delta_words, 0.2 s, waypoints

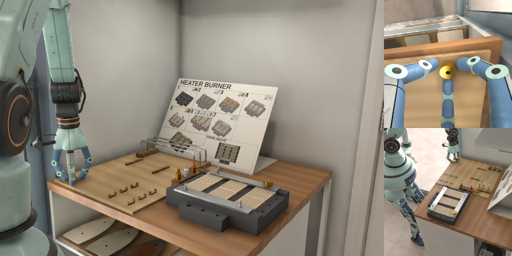R -334 381 951, 1 100 1, -28 0 96, 32, tips 0 -24 146, 20 11 146, -21 12 147. Base. Camera 405, 0 24 97, 100 -2 0

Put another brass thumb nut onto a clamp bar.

R right 0 cw 1 open 1t500500500i501502501m501500500 B500500500
